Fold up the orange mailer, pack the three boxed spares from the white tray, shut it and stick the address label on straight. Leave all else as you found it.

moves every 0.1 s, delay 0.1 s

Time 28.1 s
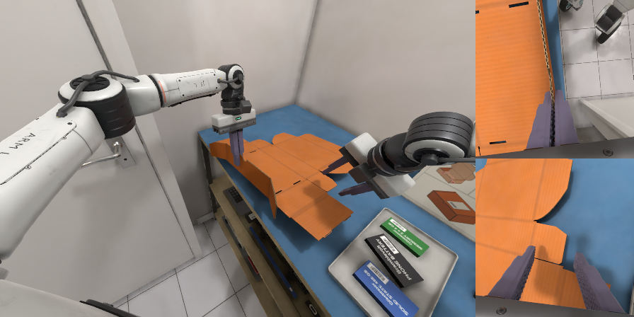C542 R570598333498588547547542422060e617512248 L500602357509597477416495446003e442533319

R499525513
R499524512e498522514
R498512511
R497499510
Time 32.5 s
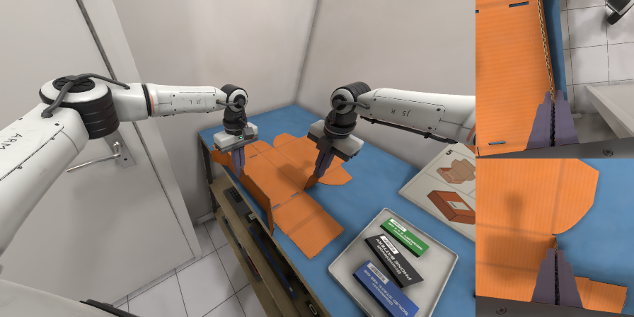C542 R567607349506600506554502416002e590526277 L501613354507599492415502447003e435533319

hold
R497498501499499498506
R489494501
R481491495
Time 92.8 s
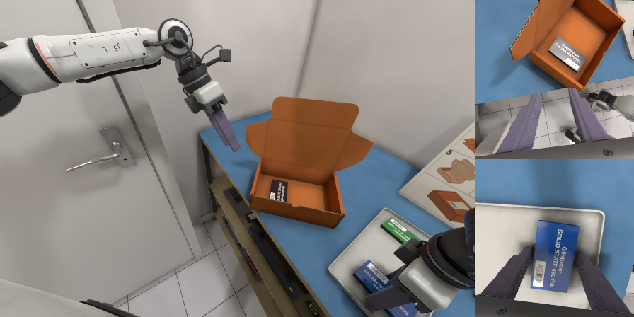C542 R580619272500600500413500451067e632535222 L496575346541591491544472415044e407520309

R500500500500500500497
hold
R500500500500500500497
hold
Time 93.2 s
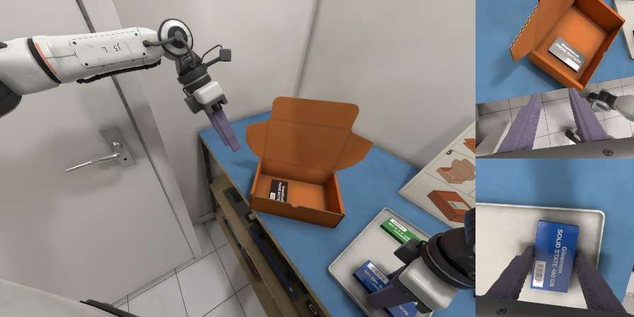C542 R580619272500600500413500451061e632535222 L496575346541591491544472415044e407520309

R500500500500500500497
hold
R500500500500500500497
hold
hold
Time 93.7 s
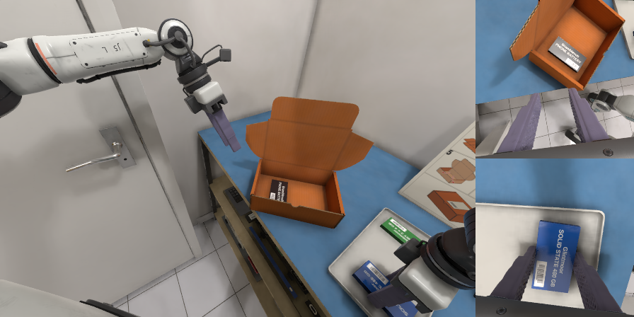C542 R580619272500600500413500451057e632535222 L496575346541591491544472415044e407520309

R500497500
R499483501
R498468504500501501500e499487499
R494463515501506501500e497484509
R488464528503512501500e493483522
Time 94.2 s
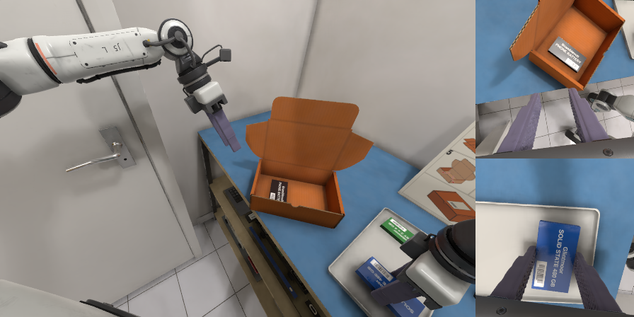C542 R578608276499600501411500454057e632531223 L496575346541591492544472415044e407520309

R484470537503515501500e490482531
R482476543502516501500
R481481546502517501500
R481486547502517500500
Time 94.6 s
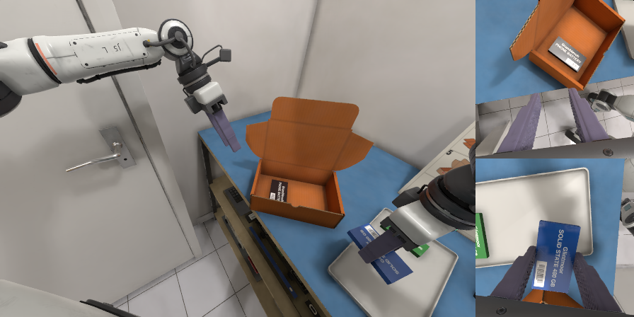C542 R571597291499600504403500474057e625524239 L496575346541591492544472415044e407520309

R481491548501517500500
R480495549500517500500
R480498549499517500500
R481500549499517500500e465498538
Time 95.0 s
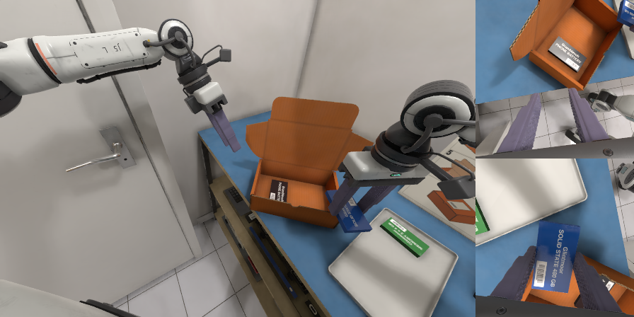C542 R562593313500600504400500501057e612521258 L496575346541591492544472415044e407520309

R482500548498517500500e461499536
R483500545497516501500e461501531
R490500528499509501500e475504520
Re494502505
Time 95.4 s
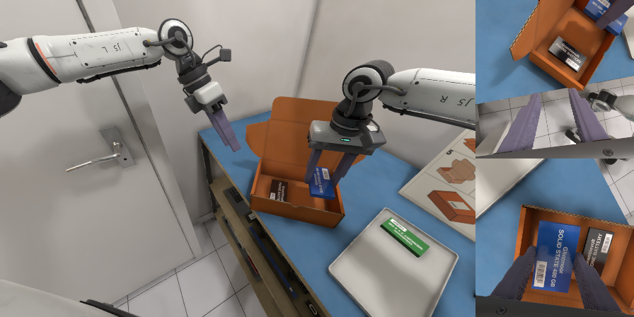C542 R554593333499600499403500525057e597522272 L496575346541591492544472415044e407520309

R502500500
R501500500501500500500
R500504500
R500520499
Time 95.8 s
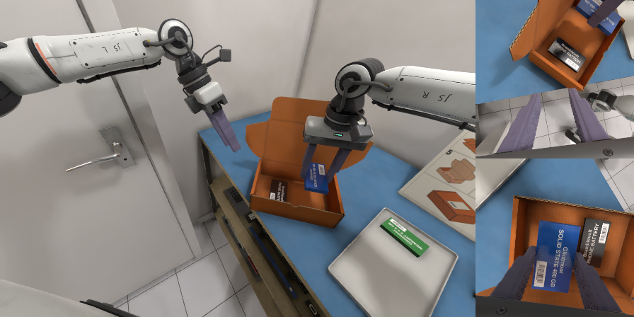C542 R554593334500600500403500526057e597522271 L496575346541591491544472415044e407520309

R501537499
R501545500
R500544500
R500537500
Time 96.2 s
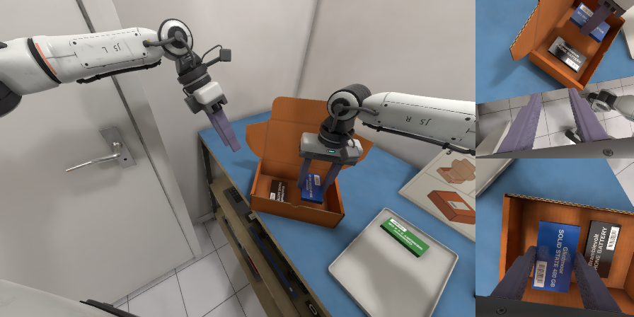C542 R554612333500600500403500526057e597531273 L496575346541591491544472415044e407520309

R500529500
R500516500
hold
hold
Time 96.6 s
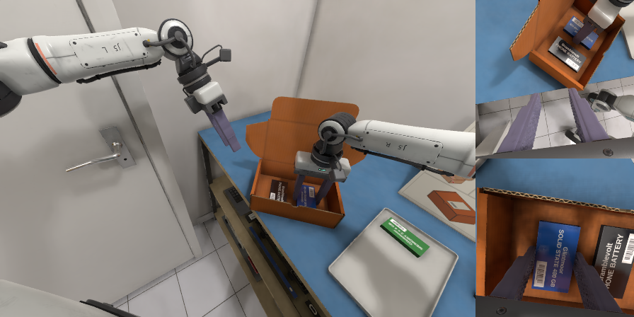C542 R555619333500600500403500526057e597535273 L496575346541591492544472415044e407520309

R500501500500500500511
hold
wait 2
R500500500
hold
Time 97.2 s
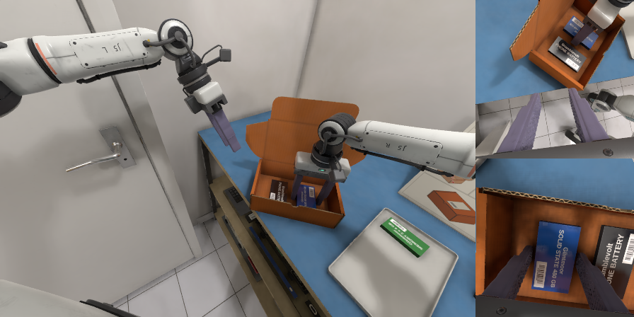C542 R555620333500600500403500526068e597535273 L496575346541591491544472415044e407520309

R500487500
R500465500
R502451499500503500500e502473496
R506448497499508500500
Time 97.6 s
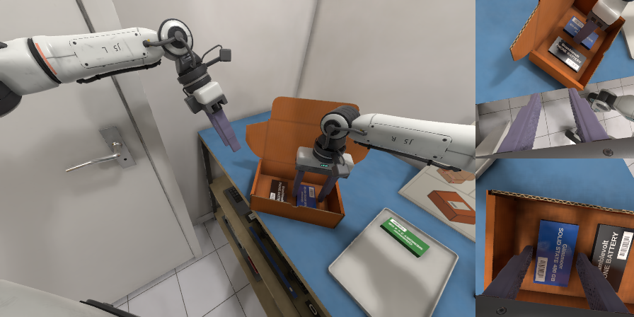C542 R555609333500600500404500526068e598528272 L496575346541591491544472415044e407520309

R514461493498516501500
R522481489497525501500
R527495487497531501500
R527501487498533502500
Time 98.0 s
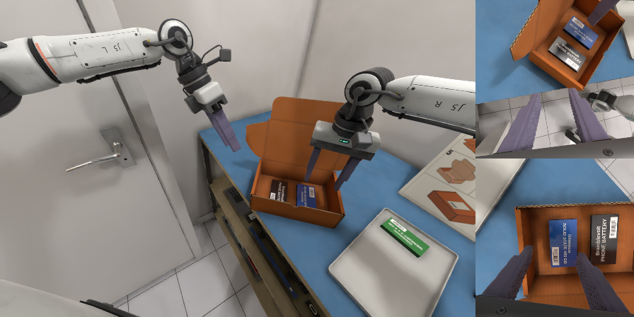C542 R564596329498600497419500559068e604523266 L496575346541591491544472415044e407520309

R527502487498533502500
R527502488498533501500e518496481
R527502488498533501500
R527502487498533502500
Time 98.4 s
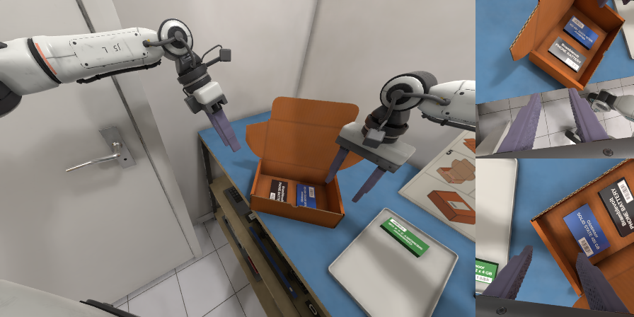C542 R576597323494600497459500591068e613522258 L496575346541591491544472415044e407520309

R528503487498533503500
R528503487499533503500
R527503486499533503500
R527503485500533504500
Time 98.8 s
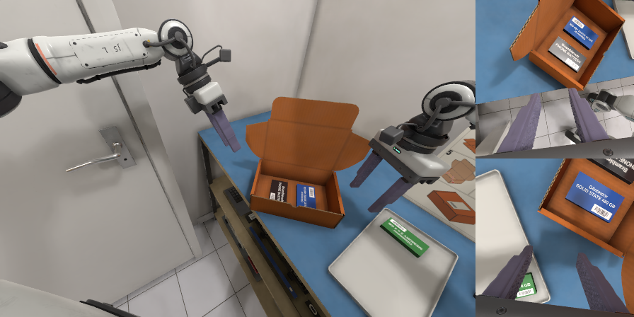C542 R588598317488599500510501600068e621524247 L496575346541591491544472415044e407520309

R527503484501533504500
R528503483501533504500e516503465
R528503483502532505500e515504460
R527503482504532505500e514507456
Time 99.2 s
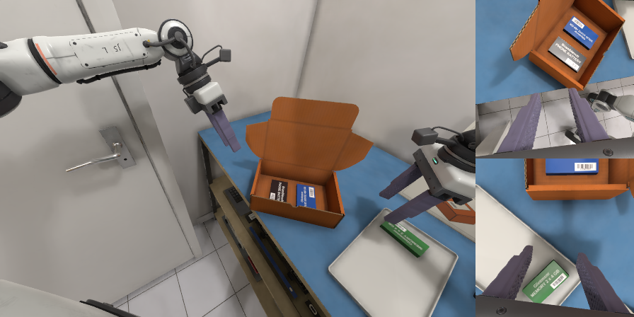C542 R601599310483598510557501582068e629526230 L496575346541591491544472415044e407520309

R528504480506532505500
R528503479507532504500
R521503483506524503500
R509501493503511502500
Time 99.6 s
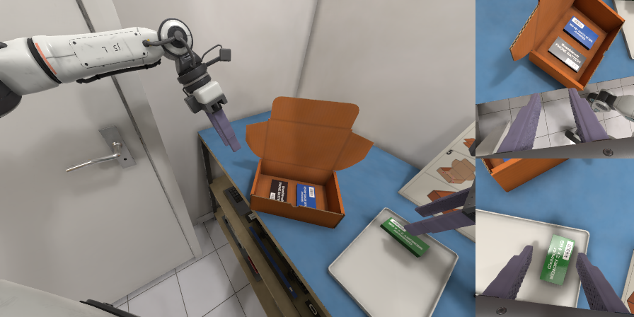C542 R612601301485595527587500549068e633532209 L496575346541591491544472415044e407520309

hold
hold
hold
R499522505500500499496
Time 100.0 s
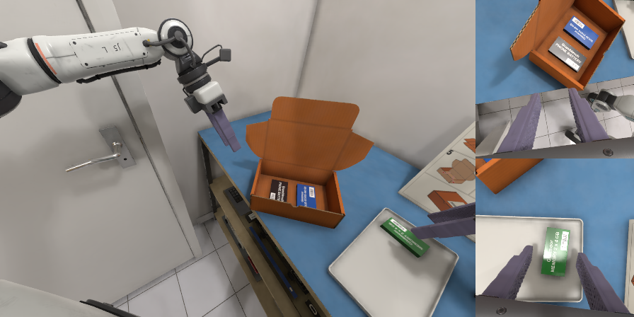C542 R612600301485595528588500547068e633532208 L496575346541591491544472415044e407520309

R498542510500499499500
R499541508
R499530504
R500516501500500500500
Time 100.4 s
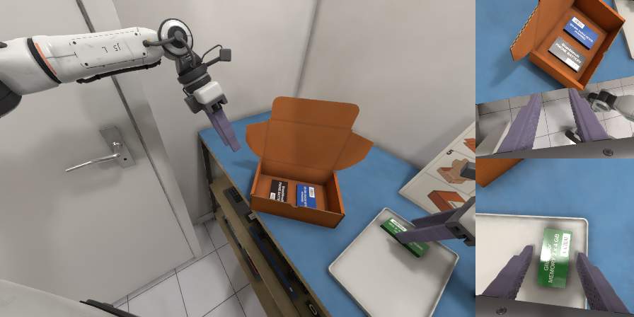C542 R612615304486595527588500547068e633534214 L496575346541591491544472415044e407520309

R500505500
hold
hold
hold
hold
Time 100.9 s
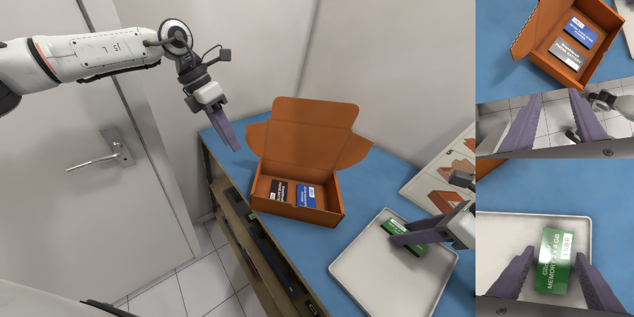C542 R612618304486595527588500547064e633535214 L496575346541591491544472415044e407520309

R500500500500500500497
hold
hold
R500500500500500500497
hold
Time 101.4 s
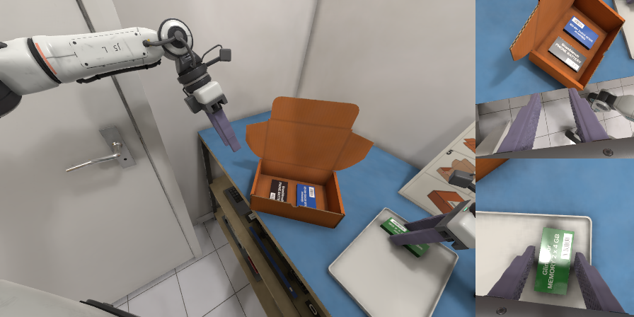C542 R612618304486595527588500547058e633535214 L496575346541591491544472415044e407520309

R500500500500500500497
hold
R500500500500500500497
hold
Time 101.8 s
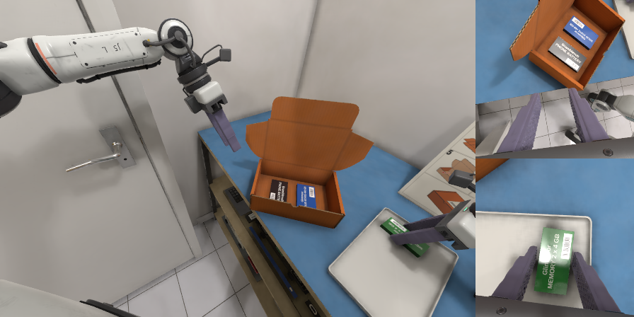C542 R612618304486595527588500547052e633535214 L496575346541591491544472415044e407520309

R500500500500500500497
hold
R500500500500500500497
hold
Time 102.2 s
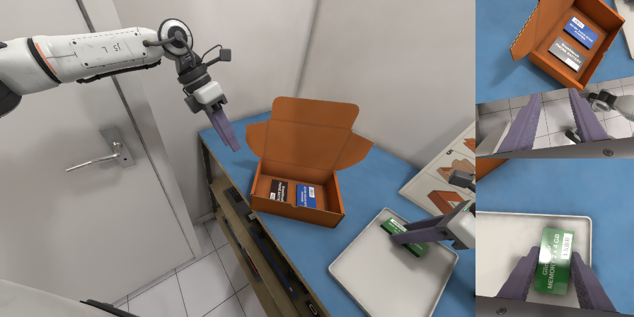C542 R612618304486595527588500547047e633535214 L496575346541591491544472415044e407520309

R500500500500500500497
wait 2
R499491500
R498475501500501500500
R492467508498503500500e499487506
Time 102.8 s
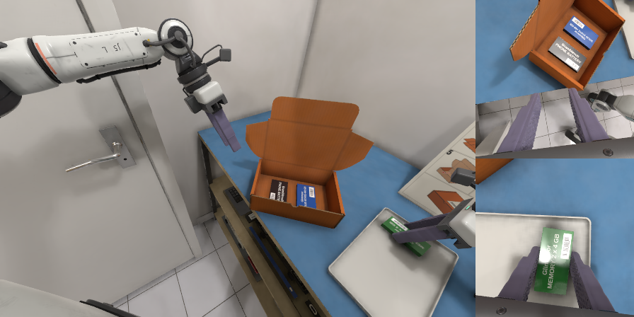C542 R611613304486595527588500547047e633534213 L496575346541591491544472415044e407520309

R480469517496507499500e495480527
R470474525495511499500e491480540
R464478527495514499500
R461480526497515500500
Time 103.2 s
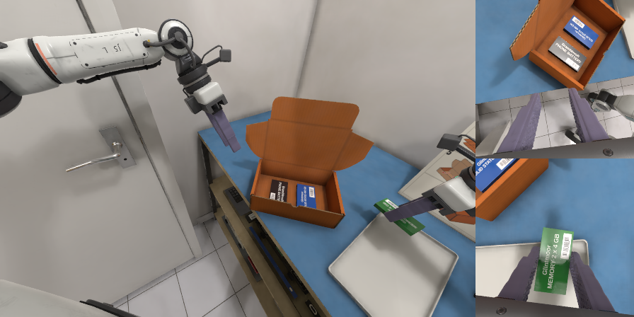C542 R599601314491597522595502533047e630525228 L496575346541591491544472415044e407520309

R459481525500516500500
R457484523502517500500
R455486521504518500500
R454489519504518500500e477483532
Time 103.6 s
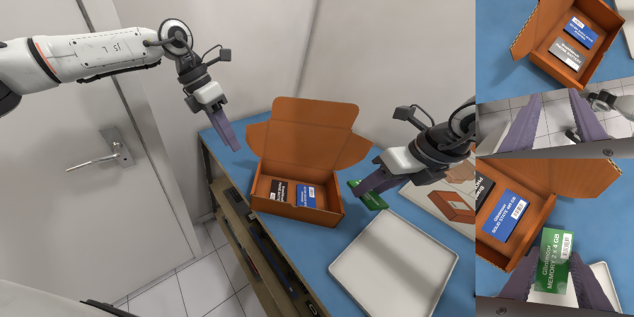C542 R580593324497597526600501507047e622519244 L496575346541591491544472415044e407520309

R453492518504518500500e472482534
R454495519504518499500e467485536
R454498519502518499500e461489538
R464500515501514500500e467494529
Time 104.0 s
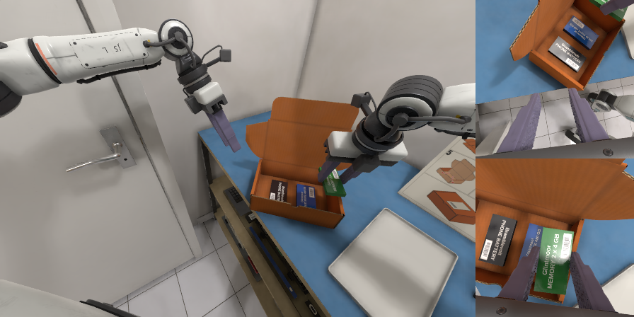C542 R559591333507595530598499480047e606512261 L496575346541591492544472415044e407520309

R483501507
hold
hold
hold
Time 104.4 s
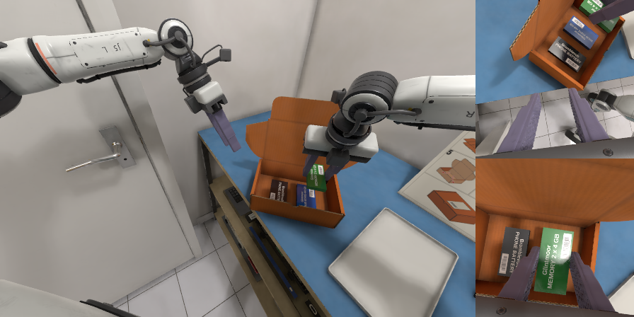C542 R555591335508595530597500474047e602511264 L496575346541591491544472415044e407520309

hold
R500518500
R501536499
R500542500
